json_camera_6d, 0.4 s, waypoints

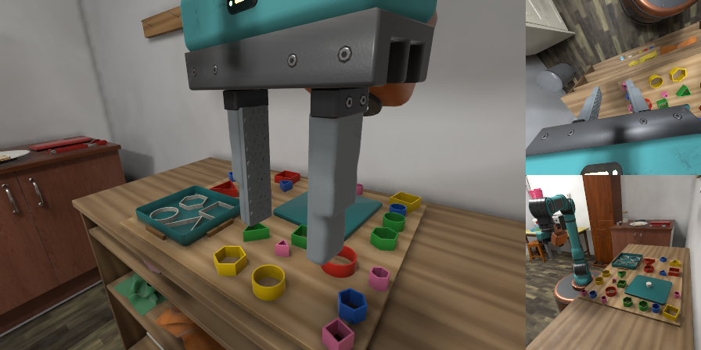R 14 25 152, 4 94 34, -68 -22 70, 44. Base. Camera 340, -5 -94 -34
{"arm": {"position": [0.014, 0.025, 0.152], "rotation": [-0.734, 0.260, -0.628, -0.678, -0.222, 0.701], "gripper": 0.044}, "base": [0.000, 0.000, 0.000]}

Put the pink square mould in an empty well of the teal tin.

{"arm": {"position": [0.081, 0.094, 0.295], "rotation": [-0.850, 0.219, -0.479, -0.524, -0.266, 0.809], "gripper": 0.040}, "base": [0.000, 0.000, 0.000]}
